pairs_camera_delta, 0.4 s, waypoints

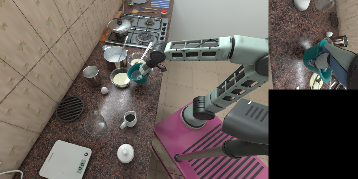R 84 -99 787, 26 13 96, -87 46 17, 0, tips 18 39 103, 18 52 103, 3 41 93, -9 34 86, -15 29 72. Camera 742, -1 -53 -85

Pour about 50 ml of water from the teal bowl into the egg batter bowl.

position x=-13 y=-7 z=-10 rotation rx=-1.1 ry=+6.5 rz=-4.1 thumb thumb_x=-8 thumb_y=+29 thumb_z=-19 index index_x=-1 index_y=-13 index_z=-5 middle middle_x=+2 middle_y=-9 middle_z=-7 ring ring_x=+0 ring_y=-1 ring_z=-1 little little_x=+0 little_y=+1 little_z=+1
